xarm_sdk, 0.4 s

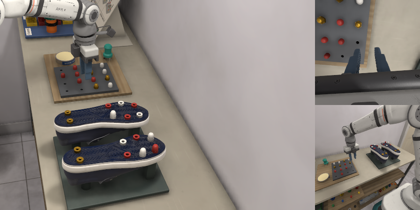R 488 307 888, 0 -1 -100, 21 -98 1, 28. Base. Camera 281 -868 1663, 30 74 -60, 95 -31 10
arm.set_servo_cartesian([488.2, 307.2, 887.7, 179.4, 0.0, 12.0])
arm.set_gripper_position(218)
base.move(0.0, 0.0, 0.0)

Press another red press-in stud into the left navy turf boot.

arm.set_servo_cartesian([478.2, 376.1, 850.9, 179.6, -0.1, 12.0])
